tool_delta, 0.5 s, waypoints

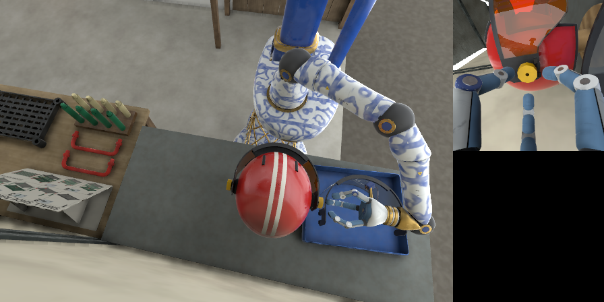R 296 810 135, -98 -1 22, -14 77 -63, 45, tips 0 -30 146, 27 15 146, -27 15 146. Base. Camera 1012, -4 93 37, 100 4 0

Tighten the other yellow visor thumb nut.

R497501505499500449500t500500500i500500500m500500500 B500500500
